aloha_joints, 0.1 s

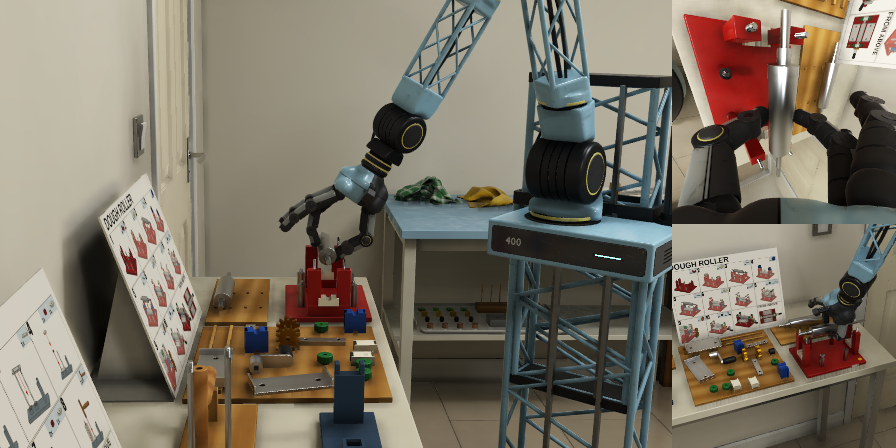R joints 2 13 -37 142 -25 -3 38, 464 -334 994, 34 -38 -86, 56 -65 51, 29, tips 0 -31 175, 30 94 176, 0 21 177, -30 95 177. Torso joints 496. Base. Camera 1805 712 1404, -78 -59 -21, -61 79 2
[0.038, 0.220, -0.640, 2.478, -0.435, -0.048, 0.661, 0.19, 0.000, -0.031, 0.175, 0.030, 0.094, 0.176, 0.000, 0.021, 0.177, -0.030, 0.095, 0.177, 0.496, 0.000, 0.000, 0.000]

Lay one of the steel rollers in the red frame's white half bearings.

[0.041, 0.318, -0.646, 2.499, -0.418, -0.160, 0.671, 0.09, 0.000, -0.008, 0.166, 0.030, 0.094, 0.176, 0.000, -0.009, 0.163, -0.030, 0.094, 0.177, 0.497, 0.000, 0.000, 0.000]
